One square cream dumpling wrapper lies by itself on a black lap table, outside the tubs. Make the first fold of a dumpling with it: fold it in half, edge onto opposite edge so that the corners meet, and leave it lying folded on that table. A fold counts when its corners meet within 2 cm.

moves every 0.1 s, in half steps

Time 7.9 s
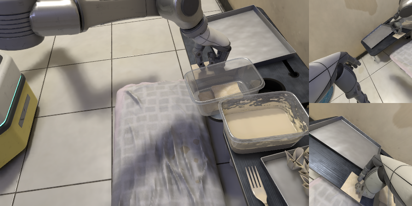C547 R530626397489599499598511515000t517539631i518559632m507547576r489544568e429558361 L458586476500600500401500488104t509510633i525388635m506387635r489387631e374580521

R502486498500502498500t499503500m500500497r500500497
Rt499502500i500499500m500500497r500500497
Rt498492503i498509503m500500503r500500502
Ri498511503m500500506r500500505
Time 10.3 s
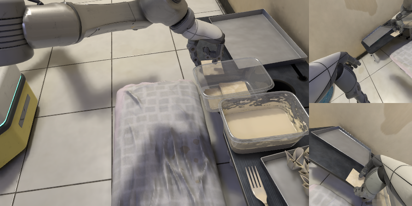C547 R528621397504600499600496508017t515528634i516576636m507547580r489543571e435550336 L458585476500600500401500488104t509510633i525388635m506387635r489387631e374580521

R488510502503508473500t500499500i500499500
R488514500503508473500t499496500i500503500
R488516502502508471500t500499500i500501500
R490518502503506473500t499496500i500505500
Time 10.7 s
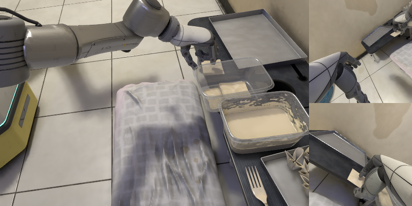C547 R527623397523597500597477503021t514525634i516577636m507547580r489543571e434556330 L458585476500600500401500488104t509510633i525388635m506387635r489387631e374580521

R493520504501506475500t500499500i500501500e492538500
R494518501499506478500t500497500i500503500e493534506
R494518501500506480500t499494500i500505500e491534506
R496514499501504487500t499493500i500507500
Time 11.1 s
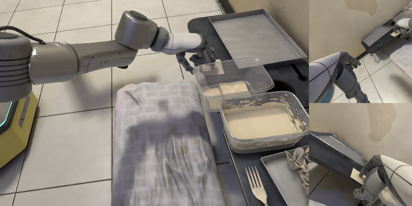C547 R526626398539592499592461498025t514522634i516580636m507547580r489543571e433562330 L458585476500600500401500488104t509510633i525388635m506387635r489387631e374580521

R500510500501500494500
R500506500
R500504500500500498500
hold
